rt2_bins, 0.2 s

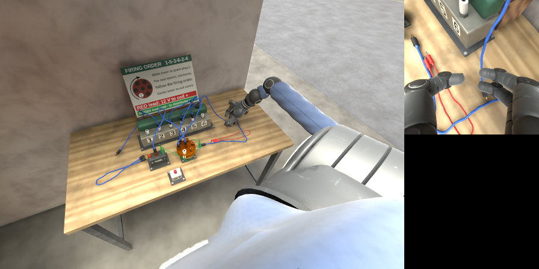R 651 -680 82, 45 24 -86, 58 -81 8, 26, tips 0 -25 158, 15 24 160, -15 24 160. Base. Head -38 50. Camera 115 -59 899, 50 -40 -77, -62 -78 0

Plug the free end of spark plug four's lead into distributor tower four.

0 132 115 116 120 145 145 211 128 128 128 128 128 128 128 128 128 128 128 128 128 128
